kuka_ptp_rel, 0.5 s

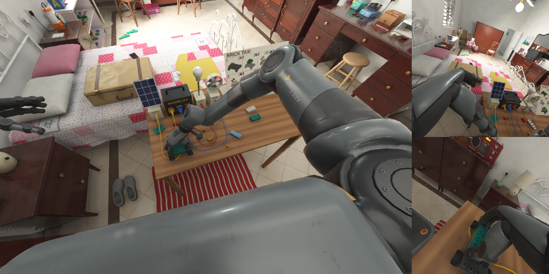R joints 83 29 -127 82 -7 22 83, 442 48 58, -10 -3 -99, -10 99 -2, 57, tips 17 11 124, 27 85 125, 6 84 124, -14 43 56. L joints -67 85 45 110 -21 30 167, 466 389 396, 24 -77 -59, -95 -30 1, 96, tips 17 13 122, 29 -106 123, 6 -107 125, -18 -107 121. Torso joints 750. Camera 114 -15 708, 49 -11 -86, -22 -97 0

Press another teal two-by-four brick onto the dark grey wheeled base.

R: PTP_REL {A1 -1.73, A2 -0.84, A3 0.02, A4 -1.94, A5 0.26, A6 0.63, A7 -0.88}
R: GRIP(42.0)
R: SET_thumb({thumb_x -1.9, thumb_y -0.2, thumb_z 0.7})
L: PTP_REL {A1 0.14, A2 0.32, A3 -0.13, A4 -0.23, A5 0.16, A6 -0.02, A7 0.03}
